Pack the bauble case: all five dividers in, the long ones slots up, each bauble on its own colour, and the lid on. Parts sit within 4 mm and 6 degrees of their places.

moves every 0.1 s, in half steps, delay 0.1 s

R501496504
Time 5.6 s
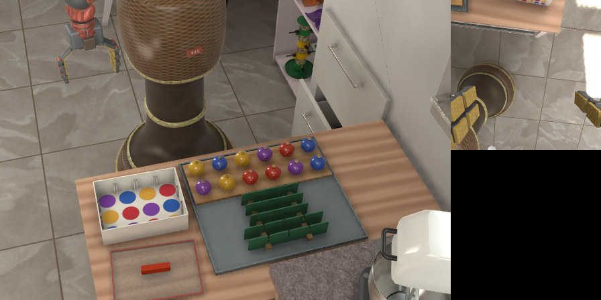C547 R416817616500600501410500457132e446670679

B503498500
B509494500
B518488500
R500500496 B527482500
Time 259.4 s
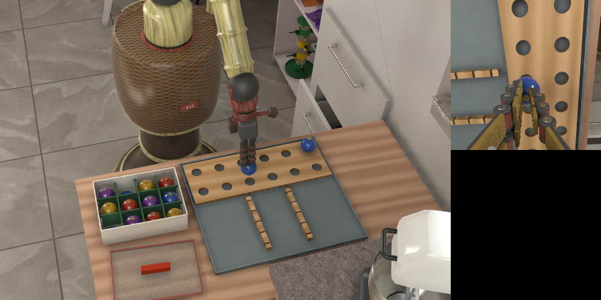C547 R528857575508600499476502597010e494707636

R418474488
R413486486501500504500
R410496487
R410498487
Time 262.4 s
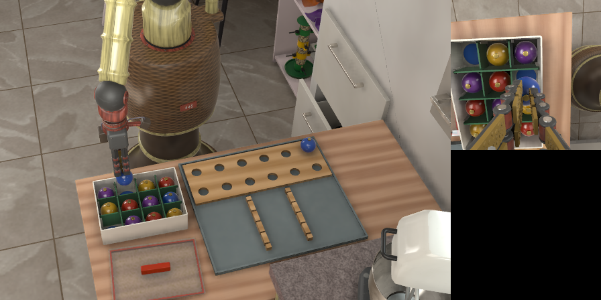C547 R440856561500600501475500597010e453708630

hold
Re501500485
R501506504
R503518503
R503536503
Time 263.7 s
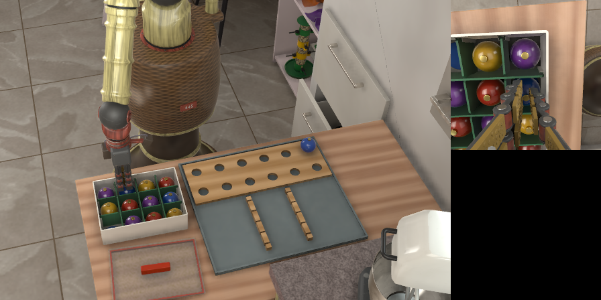C547 R440873561500600500475500597010e451717621

hold
hold
hold
hold
R501482502
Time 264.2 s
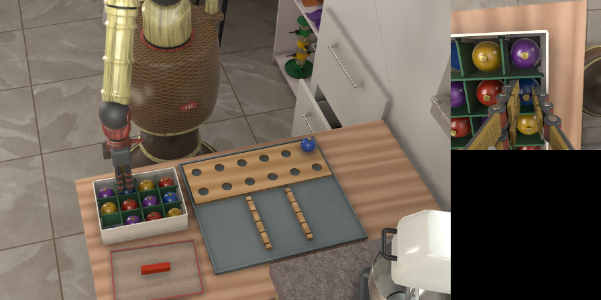C547 R440872561500600500475500597019e451717621

R503468503
R521446509500494500500
R544438520500486500500
R575450527500476500500
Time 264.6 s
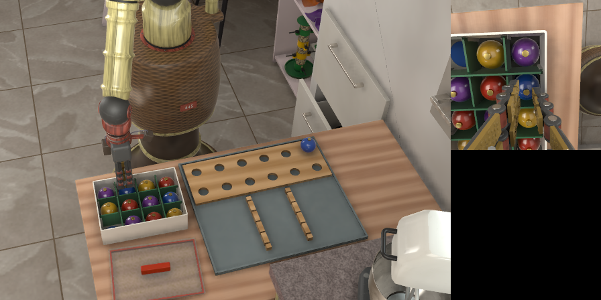C547 R441867562500600500474500597019e453714624

R596472534502470499500
R607490539502466499500
R609496538500466500500
R609498538500466500500
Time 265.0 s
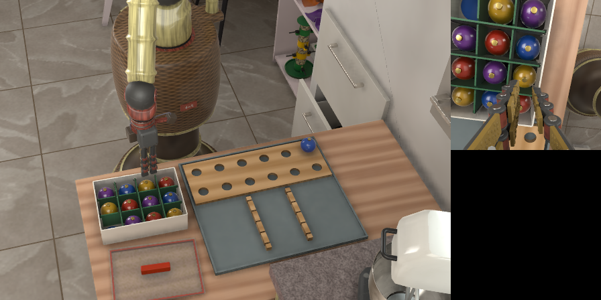C547 R463860569500600500452500588019e466706632

R607498540502466499500
R607498540501464497500
R609498538501464497500
R609498538501466497500
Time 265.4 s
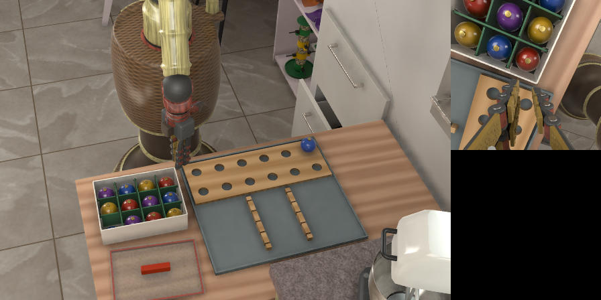C547 R482860576499600500434499575019e475705635

R609498540501466497500
R609498538499464498500
R609498538499464498500
R607498539501466497500
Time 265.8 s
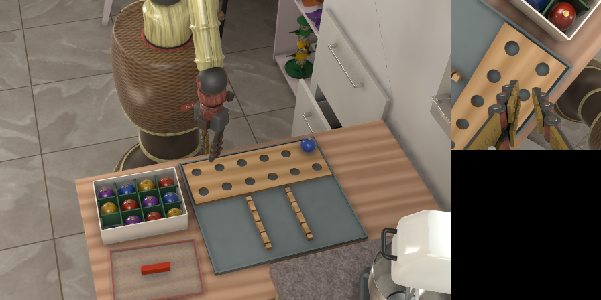C547 R508860584499600500416499554019e489704641

R607498539501466497500
R607498539501466497500
R607498539501464497500
R608498536501464497500
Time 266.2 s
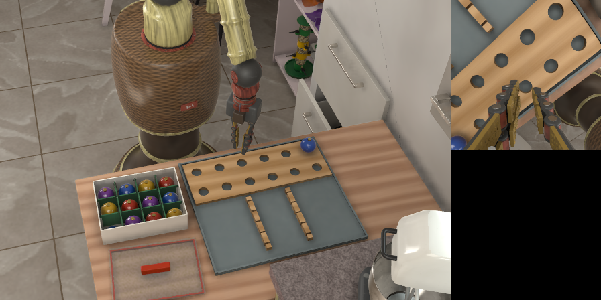C547 R528860591499600500406499534019e498705644

R608498536501466497500
R606498537501466497500
R606498537501466497500
R606496537501464497500
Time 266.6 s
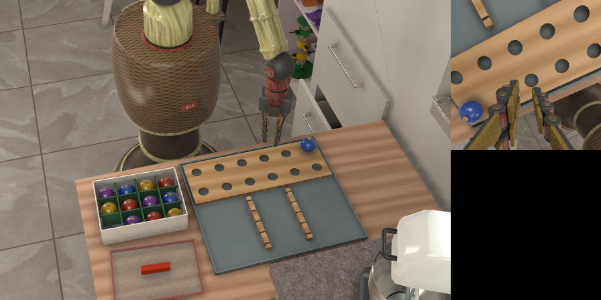C547 R551860599499600500400499509019e509707647

R604500537501466497500
R598506533501468497500
R584514530501472497500
R557518519501482497500
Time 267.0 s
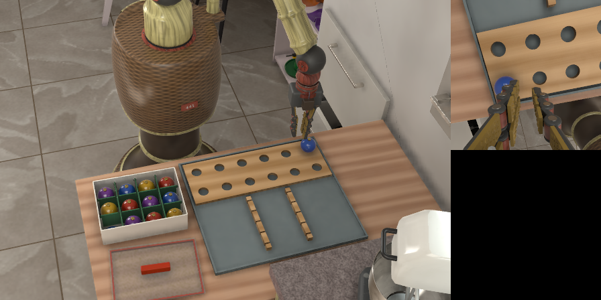C547 R575861607499600500402499482019e524713651

R528520511501490497500
R508512503
hold
hold
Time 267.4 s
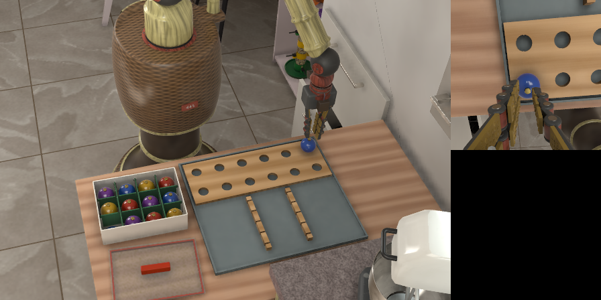C547 R581865609499600501403500475019e527716651

hold
hold
hold
R496498500
hold
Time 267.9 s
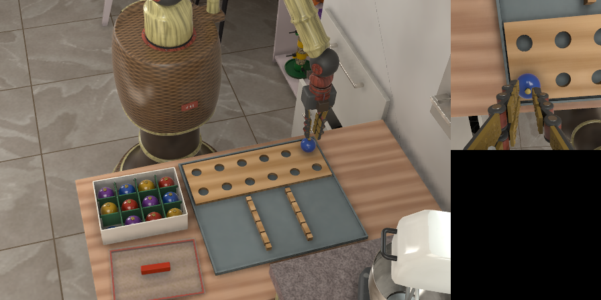C547 R581865609500600501403500476019e526716651

R496496500
hold
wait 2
R496500501500496500500
R496502501500492500500
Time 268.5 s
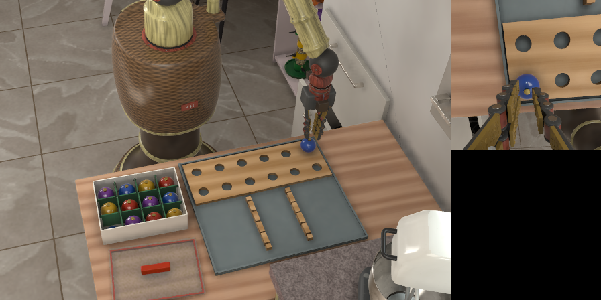C547 R581865609500600501403500476019e526716651

R498508501500484500500
R498510501500478500500
R496514501500478500500
R498512501499480498500
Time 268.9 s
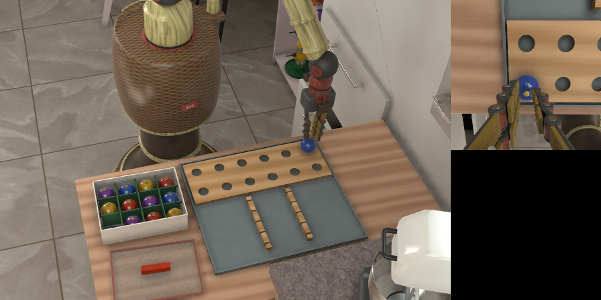C547 R581868609499600501407500463019e528718650

R498514501499486498500
R496512501
R496508501
hold
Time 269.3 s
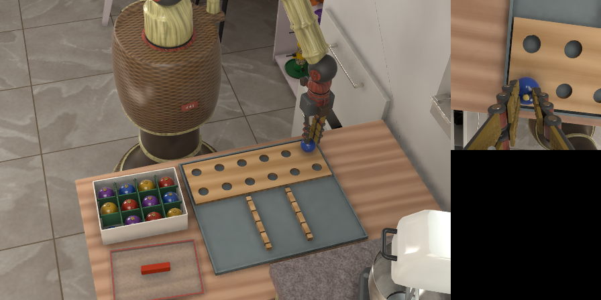C547 R581871609500600501410500456019e529719649

hold
R498498501500500500491
R498498501500500500490
hold
hold
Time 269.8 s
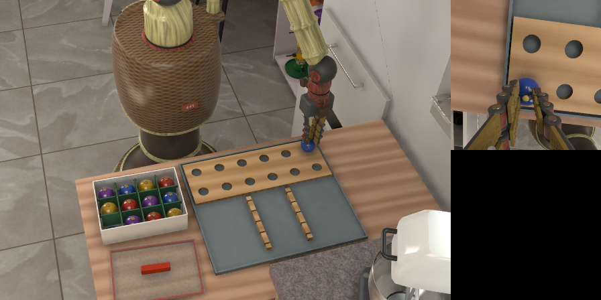C547 R581871609500600501410500456019e529719649

hold
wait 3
R496498501500500500497
hold
hold
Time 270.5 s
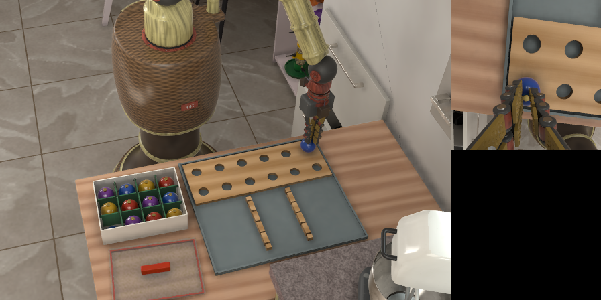C547 R581871609500600501410500456010e529719649

hold
hold
hold
hold
R496490501
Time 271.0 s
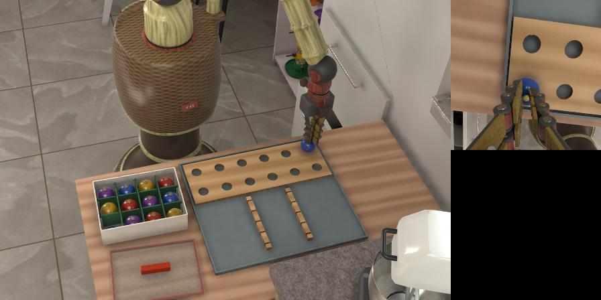C547 R581871609500600501410500456009e529719649

R496480501
R498458501
R496442500500498500500
R485430493500496500500
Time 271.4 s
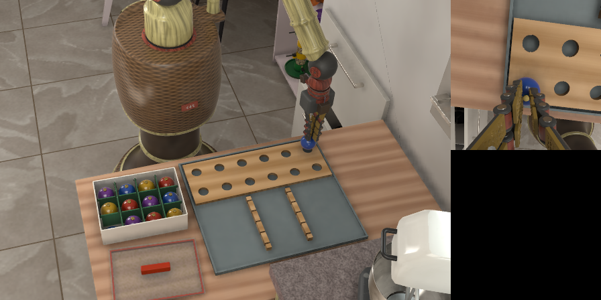C547 R580866609500600501410500456009e527717650

R471430485500492500500
R451440474500488500500
R433458465500484500500
R422478459500480500500
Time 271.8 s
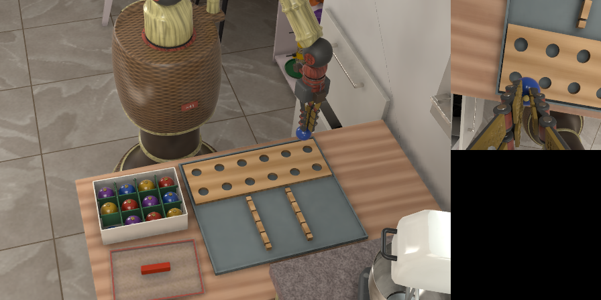C547 R573853605500600501414500450009e519709653

R419490456498478501500
R417498457499478503500
R417498457501478502500
R417496457500478500500
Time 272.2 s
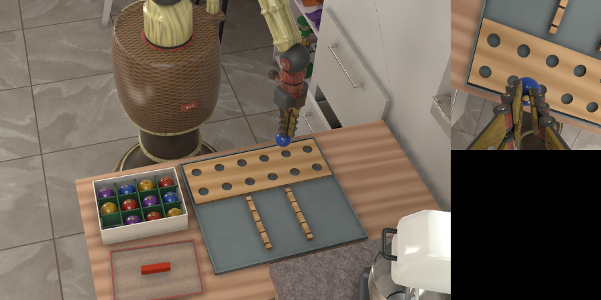C547 R554852594500600501424501435009e508705648

R417496457498478501500
R417498457498478501500
R417498457498478501500
R417496457499480503500
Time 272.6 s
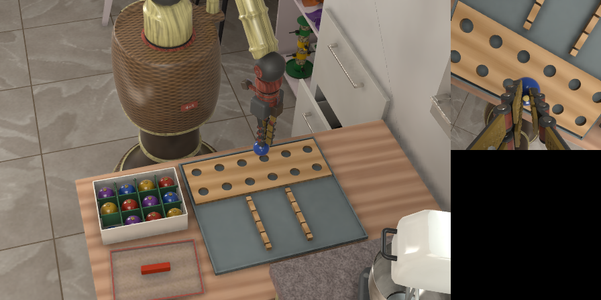C547 R537852585501600501435501424009e499704644

R417496457499480503500
R417496457498478501500
R417498457498478501500
R417496457498478501500
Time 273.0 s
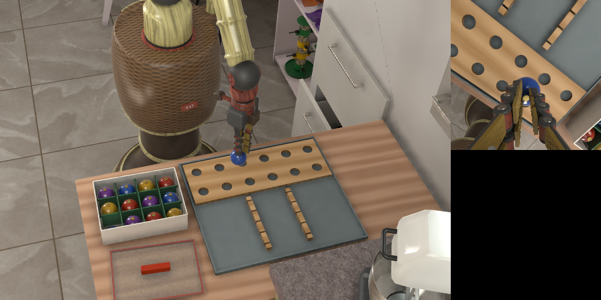C547 R522852577501600500446501416009e493704641

R417496457501478502500
R417496457501478502500
R416498455498478501500
R417498457498478501500
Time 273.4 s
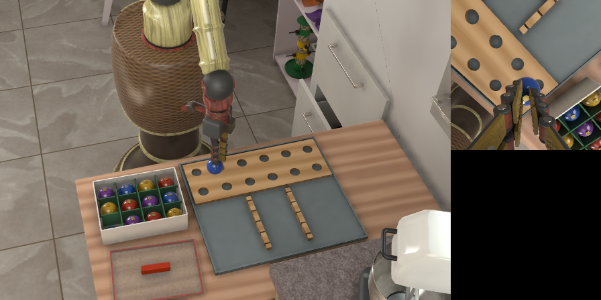C547 R503851566501600501463501407009e483706635

R418498459499480503500
R419498456499480503500
R419496456498478501500
R420496458498478501500
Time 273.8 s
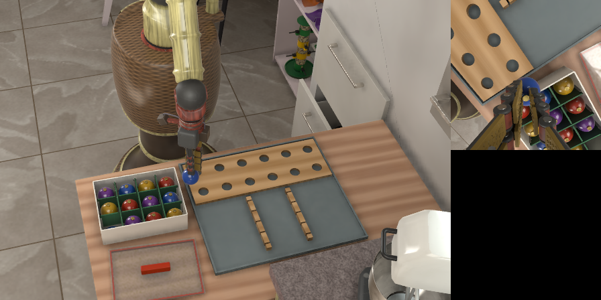C547 R486852557501600501478501403009e475708630

R418496459499478503500
R420498458499478503500
R419498456498478501500
R420496458500480500500
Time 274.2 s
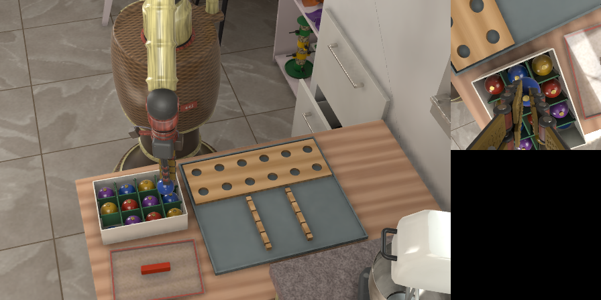C547 R471852548500600501492501400009e469711626

R420496458499480503500
R420496458499478503500
R422496457498478501500
R422498459498478501500
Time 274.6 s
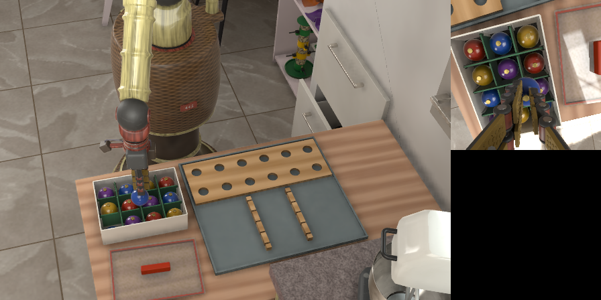C547 R451852538501600501509501400009e459717619

R423500461498480501500
R434504467499482503500
R447510473499486503500
R469514486498490501500
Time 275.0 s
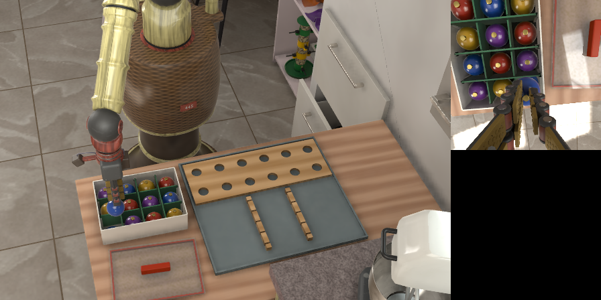C547 R437854530500600501523501403009e452723614

R487512494
R497506499
R501500502
hold
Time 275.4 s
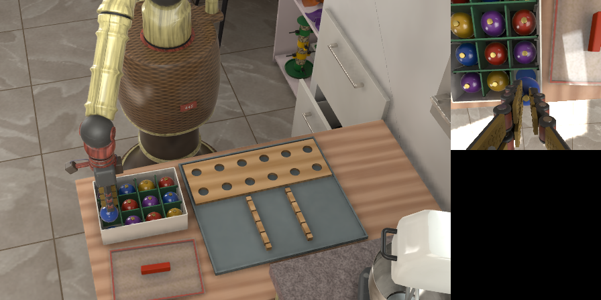C547 R435856529500600500525500403009e450725613

hold
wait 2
R504494505
Re503500486
hold
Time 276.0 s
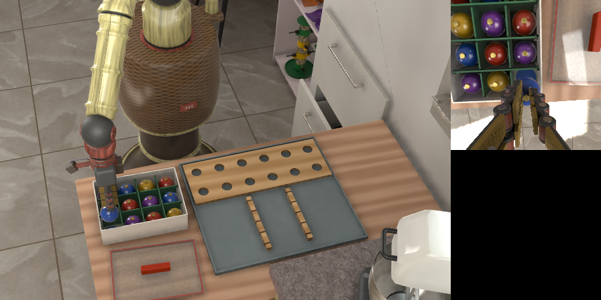C547 R435856529500600500524500403009e450724613

hold
hold
R501506502
R499520503501500502500
R499538503
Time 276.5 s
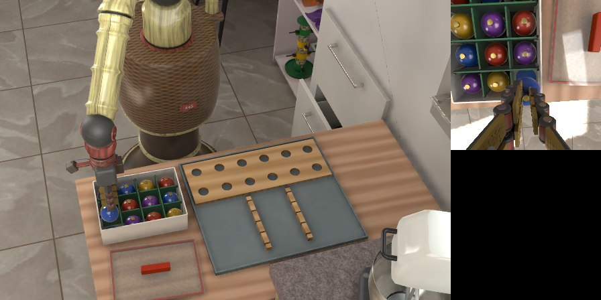C547 R435856529500600500524500403009e450724612

R500550500
R501554502
R499550503
R499534503
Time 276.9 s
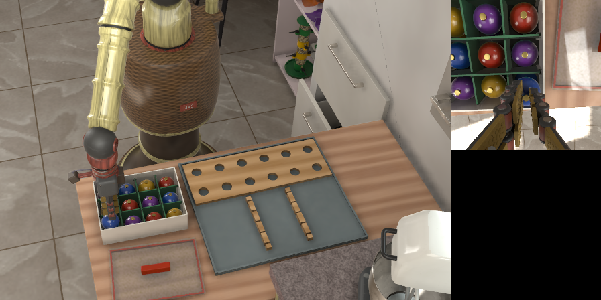C547 R435868529500600501524501403009e450732607

R501520504500500500509
R501506504
hold
hold
